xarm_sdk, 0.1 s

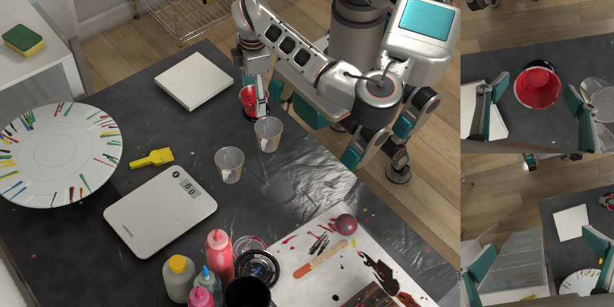R 474 -199 351, 0 0 -100, 0 100 0, 144. L 509 126 56, 0 0 -100, 34 94 0, 98. Camera 1176 1053 1235, -34 -53 -78, -81 58 -5
right.set_servo_cartesian([473.5, -198.9, 351.0, -180.0, 0.0, 180.0])
right.set_gripper_position(849)
left.set_servo_cartesian([508.8, 126.2, 56.1, -180.0, 0.0, 160.0])
left.set_gripper_position(581)

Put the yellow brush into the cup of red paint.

right.set_servo_cartesian([473.2, -199.0, 351.5, -180.0, 0.0, 180.0])
right.set_gripper_position(850)
left.set_servo_cartesian([508.7, 126.2, 91.0, -180.0, 0.0, 160.0])
